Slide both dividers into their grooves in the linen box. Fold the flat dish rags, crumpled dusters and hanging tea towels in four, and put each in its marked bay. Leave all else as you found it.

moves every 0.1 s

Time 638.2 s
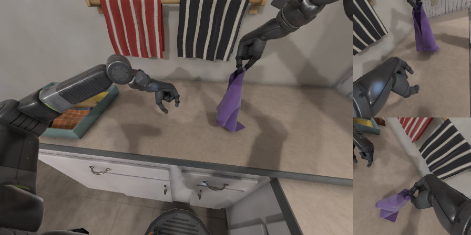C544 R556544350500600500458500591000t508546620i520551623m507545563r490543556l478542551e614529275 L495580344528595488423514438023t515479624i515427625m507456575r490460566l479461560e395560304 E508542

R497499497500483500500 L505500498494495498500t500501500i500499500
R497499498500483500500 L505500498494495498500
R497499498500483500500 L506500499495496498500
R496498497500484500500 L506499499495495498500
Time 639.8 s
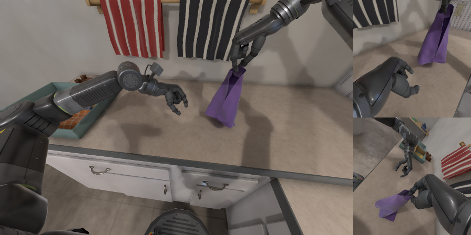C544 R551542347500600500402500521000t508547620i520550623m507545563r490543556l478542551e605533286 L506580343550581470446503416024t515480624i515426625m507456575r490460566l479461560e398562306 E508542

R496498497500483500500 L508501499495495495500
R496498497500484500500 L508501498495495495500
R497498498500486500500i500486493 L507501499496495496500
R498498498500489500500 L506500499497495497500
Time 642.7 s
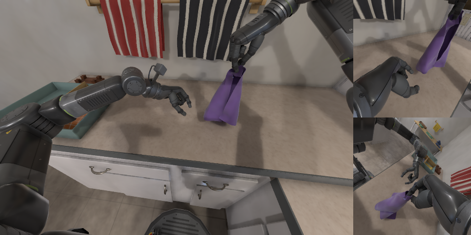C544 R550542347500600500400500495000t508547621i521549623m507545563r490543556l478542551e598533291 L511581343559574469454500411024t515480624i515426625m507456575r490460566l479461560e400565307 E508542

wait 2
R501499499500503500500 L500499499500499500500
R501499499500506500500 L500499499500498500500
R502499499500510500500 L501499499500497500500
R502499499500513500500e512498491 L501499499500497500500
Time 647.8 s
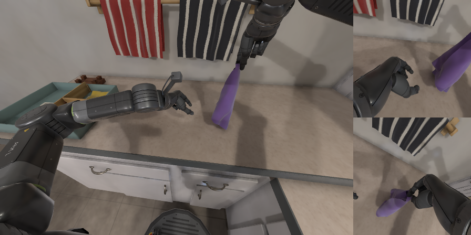C544 R554542352500600500538500593000t508548620i521548623m507545563r490543556l478542551e602516278 L515583347571570503505500400024t515480624i515426625m507456575r490460566l479461560e405568310 E508542

Rt509508497i498491495
Rt509506499i498493497
Rt509505499i498494497
Rt511504500i500494498
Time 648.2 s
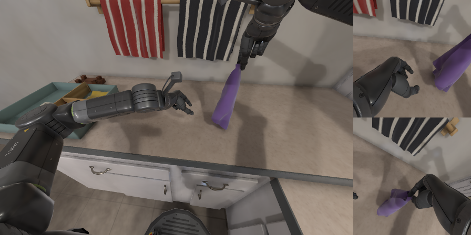C544 R554542352500600500538500593000t505547620i518549623m507545563r490543556l478542551e602516278 L515583347571570503505500400024t515480624i515426625m507456575r490460566l479461560e405568310 E508542

Ri500494498
Rt511503500i500495498
hold
Rt511503500
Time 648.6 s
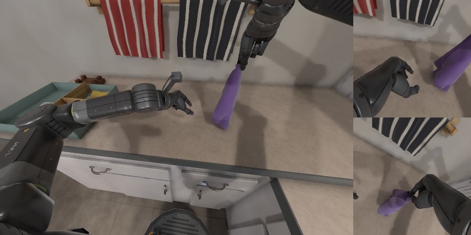C544 R554542352500600500538500593000t505547620i518550624m507545563r490543556l478542551e602516278 L515583347571570503505500400024t515480624i515426625m507456575r490460566l479461560e405568310 E508542

hold
hold
hold
Rt511503501
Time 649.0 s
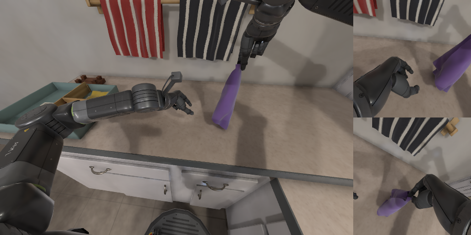C544 R554542352500600500538500593000t505547620i517550624m507545563r490543556l478542551e602516278 L515583347571570503505500400024t515480624i515426625m507456575r490460566l479461560e405568310 E508542

hold
hold
L500498501502503500500
L500498503503506501500
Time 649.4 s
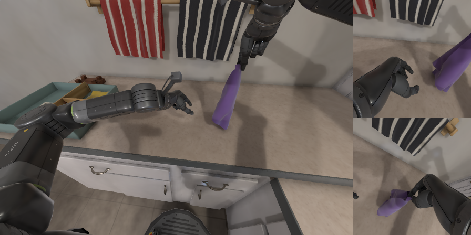C544 R554542352500600500538500593000t504547621i517550624m507545563r490543556l478542551e602516278 L515583348571570503503501400024t515480624i515426625m507456575r490460566l479461560e405568310 E508542

L501497505503509502500t501496500i501504500m500500499r500500499l500500499
L501497506504512503500t500499500i500501500r500499500l500500499e497491499
L502496507505514503500t500496500i500504500r500500499
L502496508505516503500t500501500i499500500r500500501l500500501
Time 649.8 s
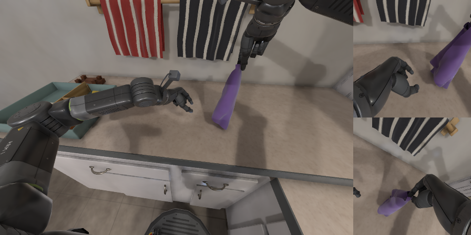C544 R554542351500600500538500593000t504547621i517550624m507545563r490543556l478542551e602516278 L516583350568573495486506401020t515477624i515428625m507456574r490460566l479461559e404565310 E508542

L503496507505516503500m500500501
L503496508506516502500t500501500i500501500r500500501
L504496507506516502500i500501500
L504495507506516502500t500499500r500500499
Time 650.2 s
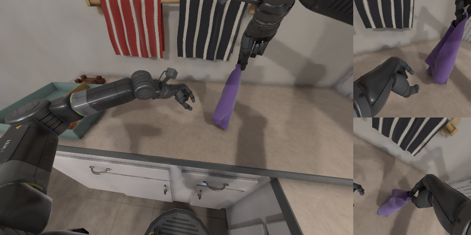C544 R554542351500600500538500593000t504547621i517550624m507545563r490543556l478542551e602515278 L517582353564576486465512407021t515478624i515429625m507456575r490460567l479461560e404563310 E508542

L504495507507516501500t500496500i500504500m500500499l500500499
L504496507507516501500t500499500i500501500m499500500
L504496506507516500500t500496499i500504499m500500499
L505496505506515500500t500501500i500499500m499500500
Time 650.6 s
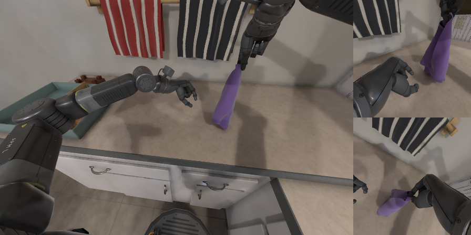C544 R554542351500600500538500593000t504547621i517550624m507545563r490543556l478542551e602515278 L518580356559578480446520418016t515475624i515432625m506456574r490460566l478461559e407563311 E508542

L505496505507516500500t500500501l501500501
L505496505507516500500t500501501i500499501m500500501
L505497505507516500500t500497500i500504500m501500500l501500500
L505497505506515499500t500499500i500501500e517507507
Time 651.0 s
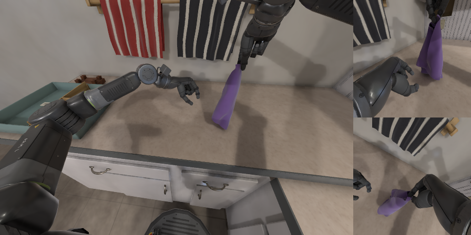C544 R554542351500600500538500593000t504547621i517550624m507545563r490543556l478542551e602515278 L520579358554580474430526433016t515475624i515432626m507456574r490460566l479461560e412567314 E508542

L506497504506515499500e518506507
L507496504506515498500t500501500i500498500m499500500e520506507
L508496504507516498500
L509497504507516497500
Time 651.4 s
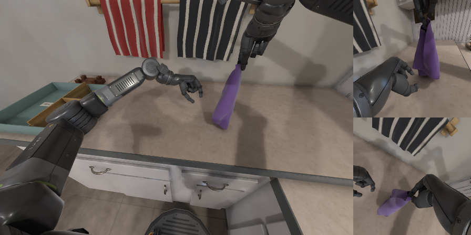C544 R554542351500600500538500593000t504547621i517550624m507545563r490543556l478542551e602515278 L522579360551581470420532449017t515475624i516431625m506456574r490460566l479461559e419569316 E508542

L510498503507515497500
L511498503506515496500
L512496503506515496500
L513497503506516496500
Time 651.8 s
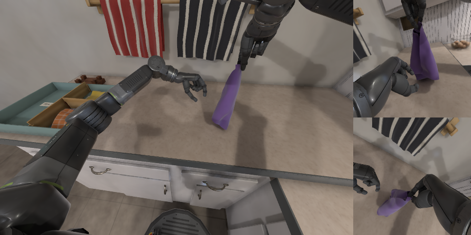C544 R554542351500600500538500593000t504547621i517550624m507545563r490543556l478542551e602515278 L527578361548581466413540472017t515475624i516431625m506456574r490460566l479461559e430571319 E508542

L513497502506516496500
L513497502506515495500
L513497501506514495500
L512497501505513495500
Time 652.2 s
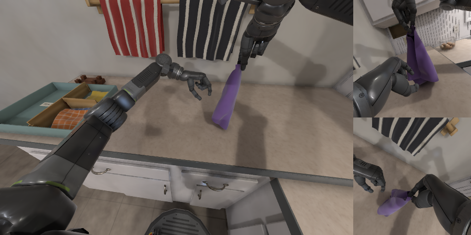C544 R554542351500600500538500593000t504547621i517550624m507545563r490543556l478542551e602515278 L532577362546581463412547493017t515475624i516431625m506456574r490460566l479461559e443570321 E508542

L510498500504511496500
L507498500503509497500
L503498499
hold
